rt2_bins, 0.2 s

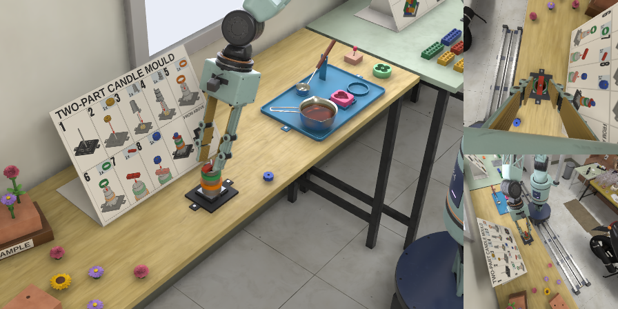R 823 232 128, 20 29 -93, 79 -61 -2, 45. Camera 658 1598 1253, 6 -77 -63, -100 -9 0

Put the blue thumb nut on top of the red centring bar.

0 126 127 141 128 128 128 191
